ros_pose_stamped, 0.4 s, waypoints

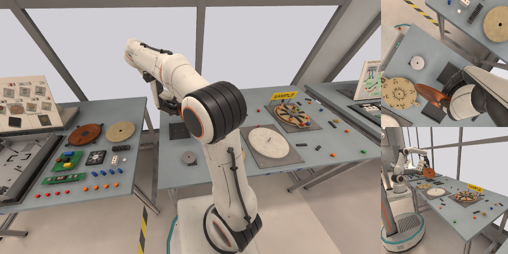R 539 111 225, -5 -87 -49, 2 49 -87, 3, tips 23 70 172, 30 94 177, 6 95 176, -17 95 172, -39 96 154. Base. Head -8 47. Camera 21 146 630, 68 -10 -73, -14 -99 0
pose: {position: {x: 0.5390, y: 0.1113, z: 0.2247}, orientation: {x: -0.023, y: -0.862, z: 0.506, w: 0.015}}
gripper: {position: 0.0031}
thumb: {thumb_x: 0.0230, thumb_y: 0.0703, thumb_z: 0.1720}
index: {index_x: 0.0296, index_y: 0.0941, index_z: 0.1766}
middle: {middle_x: 0.0062, middle_y: 0.0951, middle_z: 0.1762}
ring: {ring_x: -0.0172, ring_y: 0.0946, ring_z: 0.1721}
little: {little_x: -0.0393, little_y: 0.0962, little_z: 0.1544}
base: {forward: 0.0000, left: 0.0000, turn_left: 0.000}
head: {pan: -0.140, tilt: 0.819}

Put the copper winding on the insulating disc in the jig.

pose: {position: {x: 0.5163, y: 0.0266, z: 0.2366}, orientation: {x: -0.039, y: -0.859, z: 0.510, w: 0.026}}
gripper: {position: 0.0000}
thumb: {thumb_x: 0.0240, thumb_y: 0.0903, thumb_z: 0.1620}
index: {index_x: 0.0289, index_y: 0.0816, index_z: 0.1727}
middle: {middle_x: 0.0063, middle_y: 0.0902, middle_z: 0.1748}
ring: {ring_x: -0.0172, ring_y: 0.0926, ring_z: 0.1721}
little: {little_x: -0.0393, little_y: 0.0969, little_z: 0.1544}
base: {forward: 0.0000, left: -0.0001, turn_left: 0.000}
head: {pan: -0.138, tilt: 0.820}
